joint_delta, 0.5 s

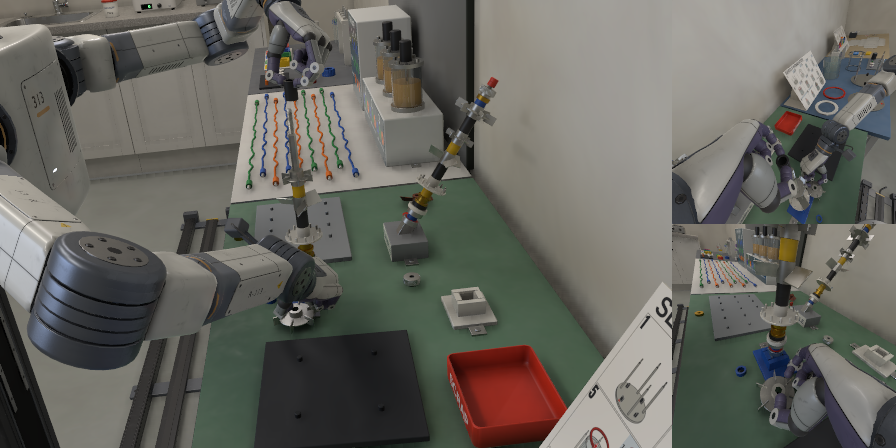R joints 74 49 -107 108 92 -20 12, 450 -55 34, -29 39 -87, 72 69 7, 14, tips 17 27 107, 17 68 108, 7 44 74, -10 40 66, -21 40 59. L joints 87 40 -61 108 97 -72 39, 478 22 364, -29 -35 -89, -76 64 0, 7, tips 18 -31 106, 18 -62 107, 7 -45 62, -11 -43 56, -22 -42 51. Torso joints 653. Camera 491 -976 612, 3 90 -43, 99 -8 -9

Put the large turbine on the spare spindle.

R456490506475555535413493t500505500i500495500m500500499r500500499l500500500 L485499490519479517514493t499496499i501507496m500500500r500500500l501500500 T501
